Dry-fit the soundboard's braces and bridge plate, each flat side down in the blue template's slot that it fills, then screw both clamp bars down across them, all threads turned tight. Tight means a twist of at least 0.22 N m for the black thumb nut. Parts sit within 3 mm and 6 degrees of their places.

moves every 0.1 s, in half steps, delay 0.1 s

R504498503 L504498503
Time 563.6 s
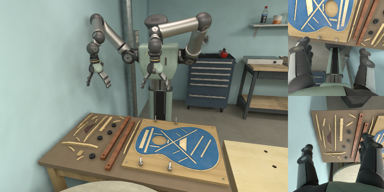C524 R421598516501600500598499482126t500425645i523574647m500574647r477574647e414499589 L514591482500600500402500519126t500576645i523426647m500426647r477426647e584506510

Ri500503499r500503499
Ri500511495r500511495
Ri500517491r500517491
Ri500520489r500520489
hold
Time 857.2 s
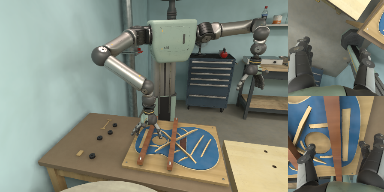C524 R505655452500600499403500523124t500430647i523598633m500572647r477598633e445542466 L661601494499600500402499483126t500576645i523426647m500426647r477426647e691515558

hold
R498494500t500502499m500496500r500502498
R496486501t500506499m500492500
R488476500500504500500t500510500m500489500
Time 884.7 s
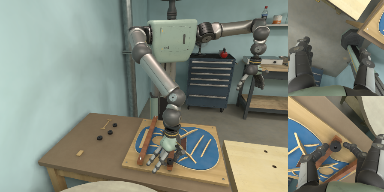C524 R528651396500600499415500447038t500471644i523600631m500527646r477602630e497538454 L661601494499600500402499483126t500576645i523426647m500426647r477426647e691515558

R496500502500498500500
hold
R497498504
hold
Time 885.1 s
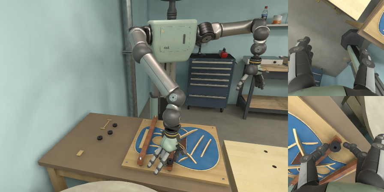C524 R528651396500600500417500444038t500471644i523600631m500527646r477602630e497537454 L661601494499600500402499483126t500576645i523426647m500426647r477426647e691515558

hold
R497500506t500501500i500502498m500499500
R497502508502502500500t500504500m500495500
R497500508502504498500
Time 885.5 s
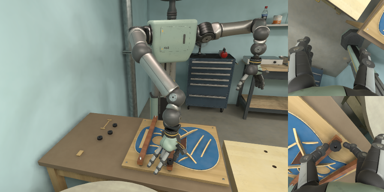C524 R528651397500600500417500445037t500471644i523600632m500527646r477602630e497537454 L661601494499600500402499483126t500576645i523426647m500426647r477426647e691515558

R499500506500508498500t500504500
R496498502498516500500t500501500m500497499
R499498504500526500500t500508498i500501499m500487496r500499501
R499498504500558500500t500516495i500498501m500476490r500496504
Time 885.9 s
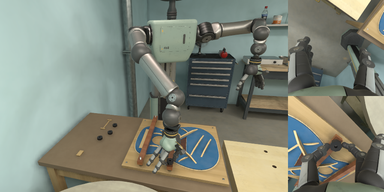C524 R528651397500600500412500452030t500475645i523599632m500523646r477602630e496537454 L661601494499600500402499483126t500576645i523426647m500426647r477426647e691515558

R499500504500592500500t500520493i500495504m500470487r500493506
R497500504500608500500t500518493i500494504m500472488r500492506
R497498504500610500500t500516494i500496503m500474489r500493505
R497500506500610500500t500515495i500497502m500477491r500494505
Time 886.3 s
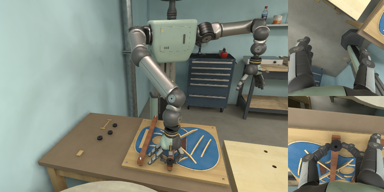C524 R528651397500600500402500518026t500477644i523591639m500521646r477595636e495541454 L661601494499600500402499483126t500576645i523426647m500426647r477426647e691515558

R495500507500610500500t500513496m500479492r500493504
R495500507500610500500t500512496m500480493r500493504
R495500507500608500500i500501499m500481493r500494504
R495500507500610500500t500511496m500482494r500493504
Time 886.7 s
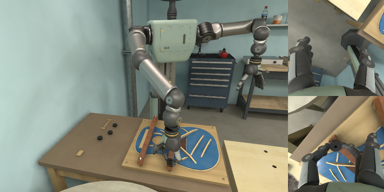C524 R528651397500600500455500589026t500476644i523586642m500521646r477586641e496547456 L661601494499600500402499483126t500576645i523426647m500426647r477426647e691515558

R495500507500610500500t500511497m500483495
R495500507500610500500m500484495r500497501
R495500507500610500500r500498501
R495500507500612500500
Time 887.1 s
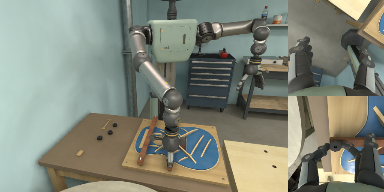C524 R528651397500600500525500597027t500476644i523584643m500520646r477581644e496549457 L661601494499600500402499483126t500576645i523426647m500426647r477426647e691515558

R495500507500610500500t500511497m500486495r500497501
R495500507500608500500t500510497m500487496r500498501
R495500507500610500500t500509497m500488496
R495500507500610500500r500499500
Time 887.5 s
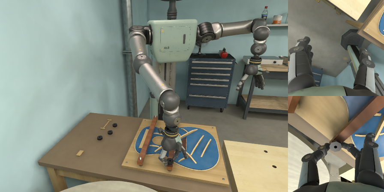C524 R528651397500600500592500539027t500476644i523584643m500521646r477579645e497552458 L661601494499600500402499483126t500576645i523426647m500426647r477426647e691515558

R497500508500612500500
R497500508500612500500t500509497m500486495
R497500508502610500500t500510497m500484495
R497500508502610500500
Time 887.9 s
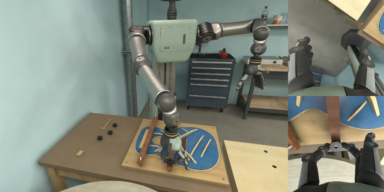C524 R528651396501600500595500467027t500477644i523584643m500522646r477578645e497554458 L661601494499600500402499483126t500576645i523426647m500426647r477426647e691515558

R497500508500610500500t500511497m500481494
R497500508500610500500
R499500508500610500500
R499500508500610502500t500509497m500482494
